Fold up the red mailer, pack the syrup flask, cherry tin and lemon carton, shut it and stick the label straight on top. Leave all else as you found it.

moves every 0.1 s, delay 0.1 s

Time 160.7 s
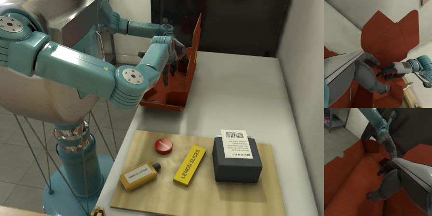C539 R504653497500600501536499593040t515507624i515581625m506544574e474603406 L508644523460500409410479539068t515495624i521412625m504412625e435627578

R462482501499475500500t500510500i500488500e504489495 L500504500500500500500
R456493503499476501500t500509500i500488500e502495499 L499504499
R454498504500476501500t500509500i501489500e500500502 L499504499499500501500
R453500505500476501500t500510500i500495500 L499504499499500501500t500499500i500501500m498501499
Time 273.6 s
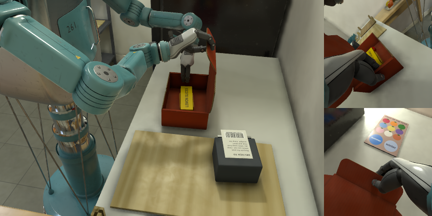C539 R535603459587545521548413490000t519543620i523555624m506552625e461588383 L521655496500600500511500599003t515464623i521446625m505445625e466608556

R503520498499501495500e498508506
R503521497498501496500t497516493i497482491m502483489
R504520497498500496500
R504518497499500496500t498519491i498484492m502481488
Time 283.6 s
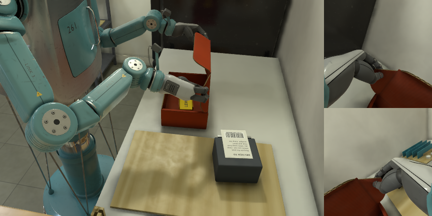C539 R528621427575543550555500417000t514540622i520551624m503555624e436602366 L538621502558543431424500435000t515457622i523447624m504443624e424628532

R490501516t500499500i500499500m500501500 L487500488t499500500i500501500m500499501e491499504
R490501518t499499500i500500499 L487500486t499501500i500499500m500497501e491499505
R491500519t499498500i499500500m500503501 L488500485t499502500i500499500m500496501e493499505
R493500517t499500500i500498499m500501501 L490500486t500500499i499502499m500498501e496500504
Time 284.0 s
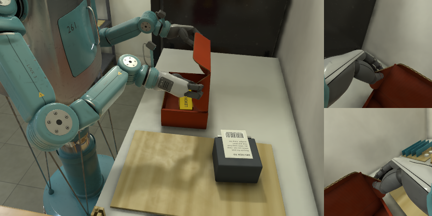C539 R524621432575543550555500417002t514538622i521555625m503556624e435604368 L533621499559543431424500435002t514459623i524443625m504442625e421627535

R495500516t500500499i500498499m500502500 L492500486t500501500i500502499m500498500e497500501
R497500515t500494500i500504499m500507500 L493499486t500507500i500498499m500494500e498500499
R498500515t501490501i500508499m500508500 L494499486t500511501i498495499m500494500e499500498
R498500514 L496500488t500510501e501500500
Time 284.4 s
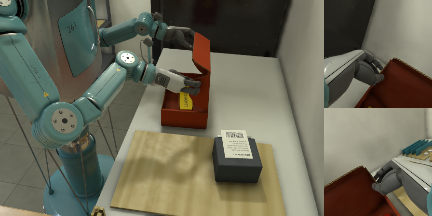C539 R522621437575543550555500416012t514534623i520561625m503560624e436606372 L529621494559543431424500435013t515465623i525436625m504437625e419627535

R499500511t501492501i501507499m500506500 L497500490t501510500i498496499m500496500e502500502
R501500502499495501500t501494501i501506500m501506501 L500501498501505500500t501506500i497496499m500496500e508498519
R503499489498488501500t501491501i501511500m501510501 L505501510502512500500t500509500i497491499m500491500
R505498476497481500500i500510500m501509501 L511500521503520500500t500507500i497491499m500491500
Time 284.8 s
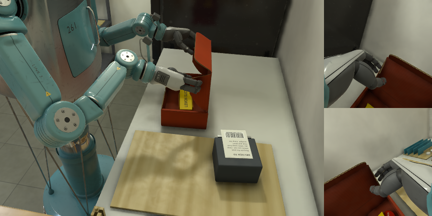C539 R521621439572544553559500419031t515524624i521572625m504568625e437607373 L529621492555543429421500439031t515476624i521427625m504432625e420627538

R506498469497476500500t500495500i500508500m500506500 L514498528504525500500t500506501
R505498470496473501500i500501500e488457454 L514497527504527500500i500498500e539449584
R505498477496472501500i500497501e495456465 L511497520504528500500i501503501e543437572
R506498484497476501500t500499500i500496501 L509497513503524499500i502504501e543434556
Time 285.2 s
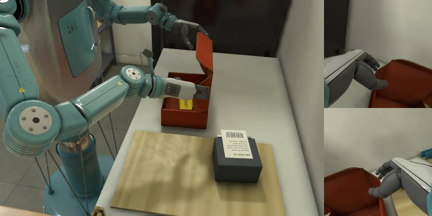C539 R523621428549548572584496445045t515518624i521580625m504576625e432593355 L533620502527548416404503471046t515483625i520420624m504424625e434613572

R505499490498483501500 L507498510502516500500e535443536
R503499493498488500500 L504500506502512501500e528454521
R502499494498489500500 L504500506502510500500
R503500495498489500500 L505501508502509500500
